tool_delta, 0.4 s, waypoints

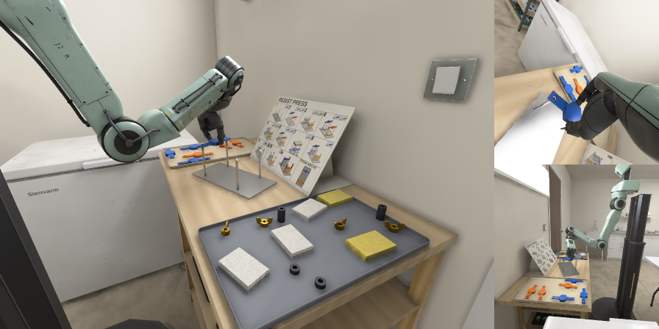R -125 231 841, 14 98 16, -74 -1 67, 26, tips 19 25 149, 19 86 150, 8 54 75, -13 52 68. Base. Camera 373, -1 37 93, 100 2 0

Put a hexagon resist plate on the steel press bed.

R502500509500500501484t502527493i504474493m500500500r500500500 B500500500
